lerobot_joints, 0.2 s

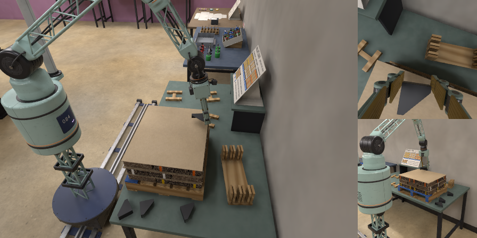R joints -9 53 96 1 19 -4, 910 148 295, 20 4 -98, 21 -98 0, 71. Torso joints 344. Base. Camera 939 -824 1055, -15 76 -63, 99 17 -3
{"j1.pos": -9.4, "j2.pos": 52.9, "j3.pos": 96.3, "j4.pos": 1.0, "j5.pos": 19.3, "j6.pos": -3.6, "grip.pos": 41, "t1.pos": 344.0, "forward.pos": 0.0, "left.pos": 0.0, "turn_left.pos": 0.0}

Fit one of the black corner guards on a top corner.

{"j1.pos": -13.1, "j2.pos": 54.4, "j3.pos": 92.3, "j4.pos": -3.5, "j5.pos": 21.5, "j6.pos": 9.6, "grip.pos": 35, "t1.pos": 344.0, "forward.pos": 0.0, "left.pos": 0.1, "turn_left.pos": 0.0}
